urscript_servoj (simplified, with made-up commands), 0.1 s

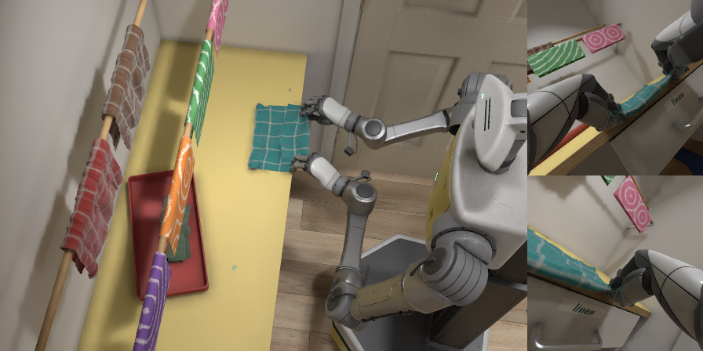R joints -15 34 -24 104 -77 -41 107, 518 -352 771, 73 -21 -65, 63 -18 76, 0, tips 17 41 135, 25 55 136, 7 56 136, -12 52 131. L joints 28 9 -85 86 -63 -67 101, 493 -168 771, 72 -26 -65, -61 22 -76, 0, tips 17 -41 135, 27 -53 135, 7 -58 137, -12 -50 131. Torso joints 700. Base. Camera 349 765 2441, 13 -46 -88, -96 -27 0
right: servoj([-0.2632, 0.5879, -0.4241, 1.8173, -1.3431, -0.7153, 1.8712])
right: rq_move(255)
right: set_thumb([0.017, 0.041, 0.135])
right: set_index([0.025, 0.055, 0.136])
right: set_middle([0.007, 0.056, 0.136])
right: set_ring([-0.012, 0.052, 0.131])
left: servoj([0.4849, 0.1591, -1.4851, 1.4982, -1.1068, -1.1736, 1.7619])
left: rq_move(255)
left: set_thumb([0.017, -0.041, 0.135])
left: set_index([0.027, -0.053, 0.135])
left: set_middle([0.007, -0.058, 0.137])
left: set_ring([-0.012, -0.050, 0.131])
set_torso([0.700])
set_base([0.000, 0.000, 0.0000])

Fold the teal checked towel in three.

right: servoj([-0.2998, 0.6078, -0.4178, 1.8675, -1.2940, -0.7058, 1.8306])
right: set_thumb([0.021, 0.074, 0.121])
right: set_index([0.020, 0.036, 0.127])
right: set_middle([0.006, 0.046, 0.132])
left: servoj([0.4605, 0.1520, -1.4852, 1.5458, -1.0809, -1.1954, 1.7003])
left: set_thumb([0.021, -0.074, 0.121])
left: set_index([0.020, -0.036, 0.128])
left: set_middle([0.006, -0.046, 0.131])
left: set_ring([-0.011, -0.047, 0.130])
set_base([0.000, 0.000, -0.0002])
